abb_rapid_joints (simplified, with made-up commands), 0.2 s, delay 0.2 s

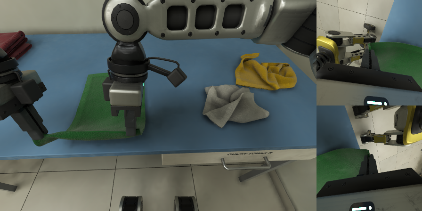R joints 94 8 -89 103 114 -84 2, 270 60 944, -34 8 -94, -94 -4 34, 3. L joints 103 75 -98 129 115 -98 -32, 262 262 943, -34 -10 -94, 94 3 -34, 3. Torso joints 359. Base. Head 0 52. Camera 115 0 1225, 62 0 -79, 0 -100 0
T_ROB_R: MoveAbsJ [94.4,8.1,-89.2,103.0,114.2,-84.3,2.4], v10, fine, tool0;
T_ROB_R: g_MoveTo 3.4;
T_ROB_L: MoveAbsJ [102.5,74.7,-98.0,128.7,114.8,-97.7,-31.7], v10, fine, tool0;
T_ROB_L: g_MoveTo 3.0;
Set_torso [358.8];
Set_base [0.0,0.0,0.0];
Set_head [0.1,51.9];

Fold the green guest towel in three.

T_ROB_R: MoveAbsJ [94.2,8.1,-89.5,107.6,115.4,-81.9,6.8], v100, fine, tool0;
T_ROB_R: g_MoveTo 5.2;
T_ROB_L: MoveAbsJ [102.5,77.6,-98.3,133.4,116.1,-98.2,-29.8], v100, fine, tool0;
T_ROB_L: g_MoveTo 0.0;
Set_torso [357.5];
